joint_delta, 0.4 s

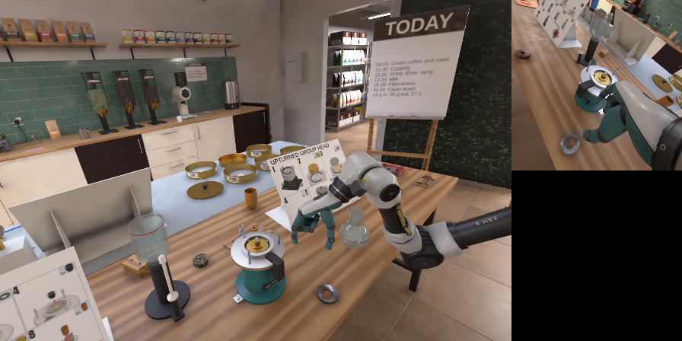R joints 48 28 112 22 -108 37, 570 -355 968, 15 20 -97, 89 -45 4, 46, tips 15 5 124, 15 88 125, 6 44 74, -10 40 66, -21 39 60. Torso joints 221. Base. Camera 773 120 1380, -14 -92 -37, -98 18 -7

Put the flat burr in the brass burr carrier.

R393471553462511354500t500500500i500501500m500500500r500500499l500500500 B500500500
